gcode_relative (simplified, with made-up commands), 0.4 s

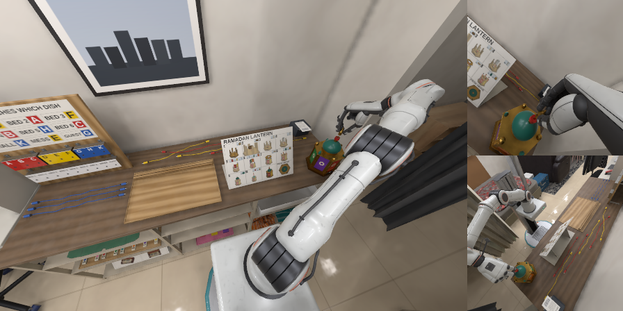R 495 -588 1081, 5 1 -100, 98 18 5, 7, tips 21 51 177, 35 80 179, 9 78 178, -15 61 80, -31 59 72. Base. Head -15 48. Camera 17 133 1597, 65 -17 -74, -26 -97 0

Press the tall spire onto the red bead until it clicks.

G91 G1 X-0.9 Y-0.9 Z-10.1 A0.7 B-1.3 C0.0 S0.0
M100 (thumb) 1.1 -0.8 0.0
M100 (index) -0.6 -1.1 -0.5
